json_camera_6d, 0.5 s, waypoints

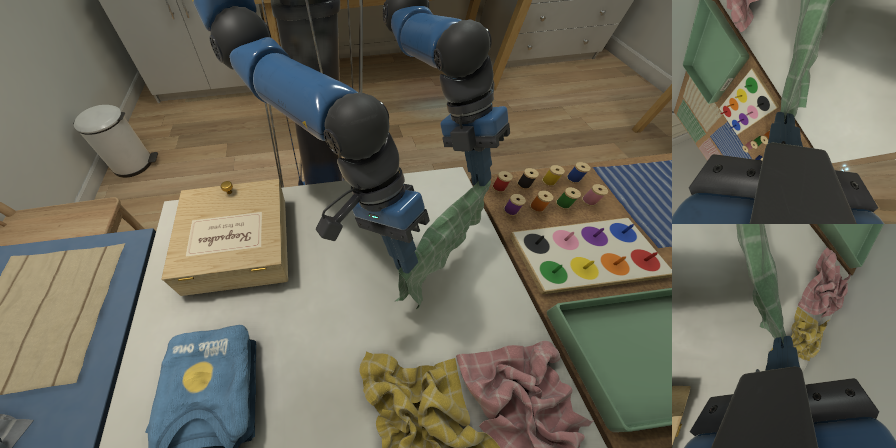R 108 57 481, 38 77 52, 63 20 -75, 2. L 271 -88 579, 37 77 52, -63 -20 75, 2. Base. Camera 609, -4 -58 -81
{"right": {"position": [0.108, 0.057, 0.481], "rotation": [0.684, -0.608, 0.402, 0.625, 0.205, -0.753], "gripper": 0.002}, "left": {"position": [0.271, -0.088, 0.579], "rotation": [-0.684, 0.604, -0.410, -0.627, -0.200, 0.753], "gripper": 0.002}, "base": [0.000, 0.000, 0.000]}

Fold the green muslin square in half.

{"right": {"position": [0.108, 0.057, 0.481], "rotation": [0.682, -0.611, 0.401, 0.625, 0.202, -0.754], "gripper": 0.001}, "left": {"position": [0.271, -0.089, 0.578], "rotation": [-0.683, 0.605, -0.410, -0.627, -0.197, 0.753], "gripper": 0.004}, "base": [0.000, 0.000, 0.000]}
